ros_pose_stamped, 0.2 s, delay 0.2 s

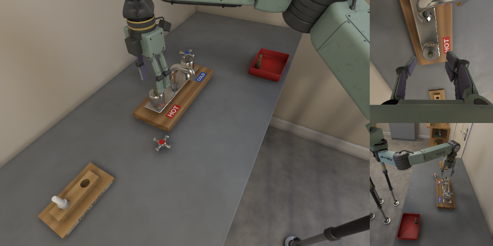R 798 -16 897, -1 0 -100, -100 4 1, 67. Base. Camera 445 286 1243, 40 -50 -77, -80 -60 -3
pose: {position: {x: 0.7982, y: -0.0156, z: 0.8974}, orientation: {x: 0.691, y: -0.722, z: -0.004, w: 0.003}}
gripper: {position: 0.0670}
base: {forward: 0.0000, left: 0.0000, turn_left: 0.000}

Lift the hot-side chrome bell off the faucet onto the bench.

pose: {position: {x: 0.8012, y: -0.0181, z: 0.8962}, orientation: {x: 0.680, y: -0.733, z: -0.001, w: 0.001}}
